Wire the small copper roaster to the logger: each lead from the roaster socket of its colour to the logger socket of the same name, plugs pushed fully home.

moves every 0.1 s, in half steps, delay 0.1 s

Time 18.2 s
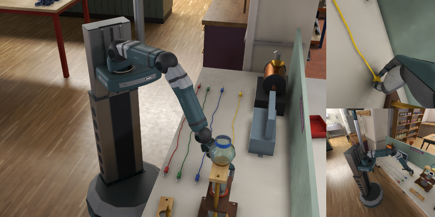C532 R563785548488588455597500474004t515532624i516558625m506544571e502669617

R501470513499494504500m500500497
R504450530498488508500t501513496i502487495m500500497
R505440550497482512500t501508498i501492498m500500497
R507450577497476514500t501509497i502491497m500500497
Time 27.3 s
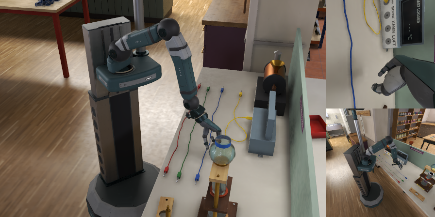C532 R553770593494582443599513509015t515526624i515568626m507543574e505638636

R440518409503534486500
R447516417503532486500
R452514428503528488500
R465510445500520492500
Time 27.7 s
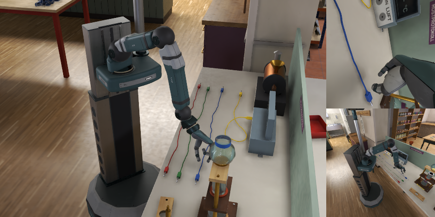C532 R542774575489584448599504485015t515526624i515568626m507543574e499643625

R474508461499512494500
R486504480498506498500
hold
R498498500500500500500
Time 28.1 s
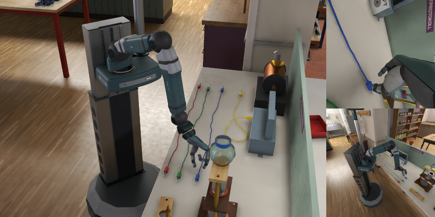C532 R538775569488585448597500477015t515526624i515568626m507543574e496645621

hold
R498502498
R499510494500502500500
R497520487
R494534480500504500500
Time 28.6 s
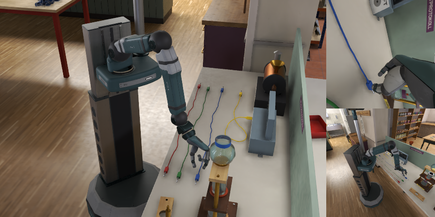C532 R537776568488585448597500477015t515526624i515568626m507543574e496646620

R493540476500504500500i500499500
R495536478500504500500t500504499i500495499
R495526485t500504500i500495500
R498514491500502500500i500495500
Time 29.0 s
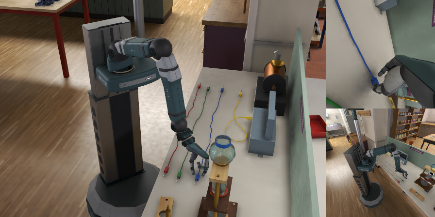C532 R536783564486585449597500474014t515526624i515567625m507543574e496653617

R499508496t500502500i500496500
Rt500503500i501495500
Rt500503500i501495500
Rt500503500i501495500
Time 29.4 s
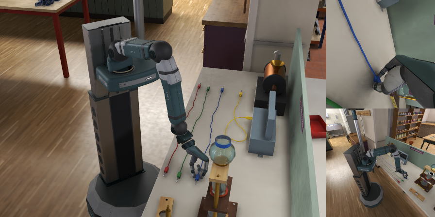C532 R536785562486585449596500473008t515530624i515562626m507544574e496655616

Rt500503501i501494500
Rt500501500i500497499
Rt500504499i501493498
Rt501509497i502489496m500500497
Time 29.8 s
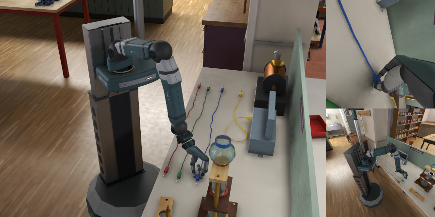C532 R536785562486585449596500473005t515532625i515560626m507544574e496655616

Rt501511497i502488496
R498502502t501510497m500500497
Rt501511497i502487496m500500497
R498500502t501513496i502485495m500500497
R499488506500498502500t502518494i504480493m500500497
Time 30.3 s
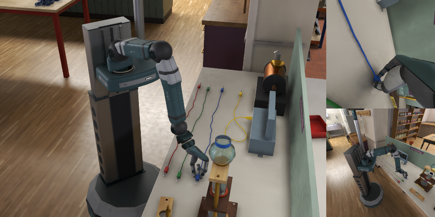C532 R536785562486585449596500473003t515533624i516559626m507544570e496655616

R504472511499492506500t502519493i504480492m500500497
R510454521497486512500t501514496i502486495m500500497
R515448532497480516500t501509498i499491497m500500497
R522454542494474517500t502508498m500500497
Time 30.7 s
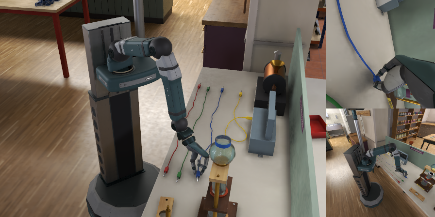C532 R537780565485584447598504478003t514533624i519558626m507544567e496650618

R528464547494470519500
R532476550494468519500t503510497m500501498
R533486552494468519500
R533492552494468519500
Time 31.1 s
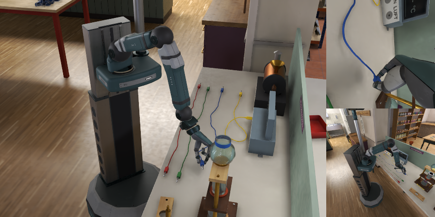C532 R542772574486579441599516499004t515532624i516558626m507544564e498641625

R535494553494466517500
R535494553492466517500
R533496552492466517500
R534498551492466517500
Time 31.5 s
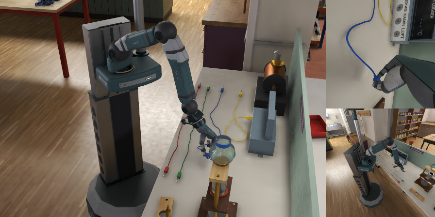C532 R549770584491574434593529521004t516532624i516558626m507545563e502639631

R534500551493468515500
R533500552493468515500
R533502552493466515500
R533504552493466515500
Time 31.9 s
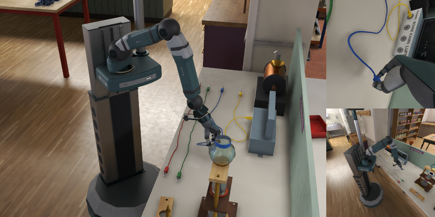C532 R556770595500570429582541540004t516532624i516558626m507545563e506638637

R531506552493466515500
R531508552493466515500
R534510551493466513500
R534510551493466513500t501510497i501490496
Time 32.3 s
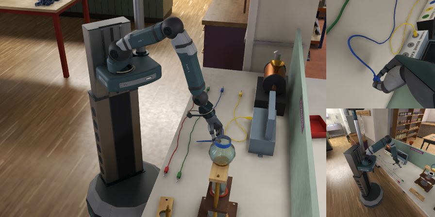C532 R563771605511566426565552556004t516532624i516558626m507545563e510639643

R531512552493464513500
R533512552491464512500t502513496i502488495
R534512549491464512500t502515495i502486495
R540514544493466513500t502517495i502484495
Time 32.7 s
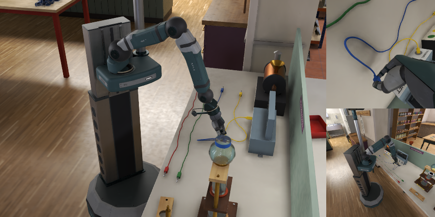C532 R571773615523563426544561566004t516532624i516558625m507545563e514641649

R548516535493468511500t502518494i502483494
R558516517494474509500t503520493i504480492
R562516497497484505500
R552510489500492502500t502519493
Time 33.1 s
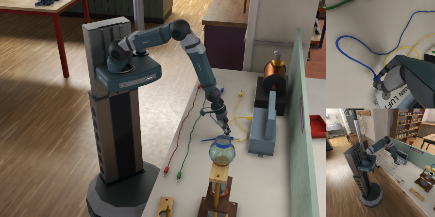C532 R581776622535562429523568570003t516533624i516558626m507545563e518646653

R535504491
Rt503516495i499483493
R504498501t504510497i497488496
R500500500500500500500t504508498i497490497
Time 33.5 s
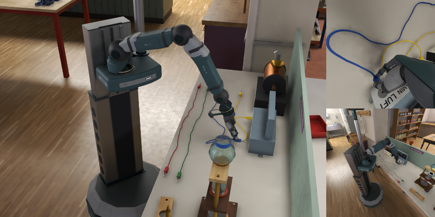C532 R589778620536562430519569570003t514534624i520558626m507545563e521651653

R500500500i499491497
hold
hold
R506500499
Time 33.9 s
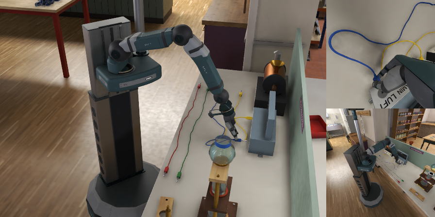C532 R589778620536562430519568570004t517533624i516559626m507545563e521651653

R515500495500502498500
R520500494
R520498494500502498500
R515498495
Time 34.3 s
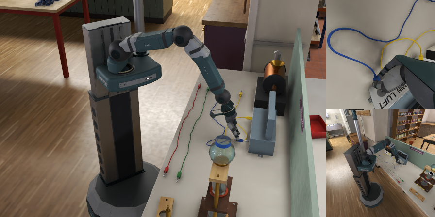C532 R591778620536562430520568570004t517533624i516559626m507545563e521653653

Rt499511496i502489496
Rt498513496i502487496
Rt498515495i503485495
Rt498517494i503483493
